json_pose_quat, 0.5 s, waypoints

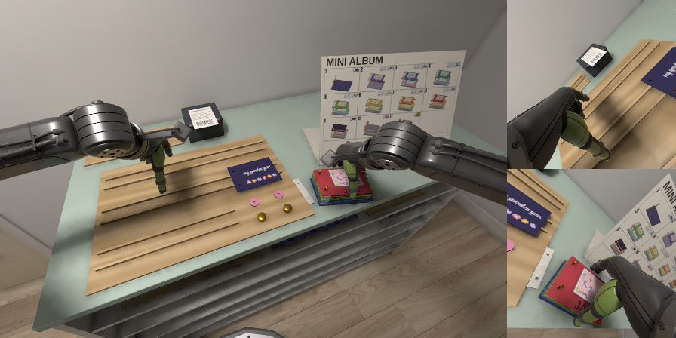R 508 -189 850, 3 -13 -99, 98 18 0, 95, tips 15 -9 124, 23 101 126, 6 102 126, -10 43 56, -22 42 51. L 451 257 893, 2 0 -100, -97 -23 -2, 72, tips 15 12 123, 16 -106 124, 6 -43 74, -10 -40 66, -21 -39 60. Base. Head 6 46. Camera 102 9 1278, 69 7 -72, 10 -100 0
{"right": {"position": [0.508, -0.189, 0.850], "rotation": [0.052, 0.640, 0.765, -0.043], "gripper": 0.095, "thumb": [0.015, -0.009, 0.124], "index": [0.023, 0.101, 0.126], "middle": [0.006, 0.102, 0.126], "ring": [-0.010, 0.043, 0.056], "little": [-0.022, 0.042, 0.051]}, "left": {"position": [0.451, 0.257, 0.893], "rotation": [0.005, -0.784, 0.621, -0.010], "gripper": 0.072, "thumb": [0.015, 0.012, 0.123], "index": [0.016, -0.106, 0.124], "middle": [0.006, -0.043, 0.074], "ring": [-0.010, -0.040, 0.066], "little": [-0.021, -0.039, 0.060]}, "base": [0.000, 0.000, 0.000], "head": [0.100, 0.799]}

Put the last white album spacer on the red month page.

{"right": {"position": [0.508, -0.197, 0.885], "gripper": 0.096, "thumb": [0.015, -0.012, 0.124], "index": [0.023, 0.106, 0.125], "middle": [0.006, 0.106, 0.126], "ring": [-0.010, 0.041, 0.064], "little": [-0.022, 0.040, 0.058]}, "left": {"position": [0.465, 0.138, 0.893], "rotation": [-0.007, -0.811, 0.585, -0.024]}}
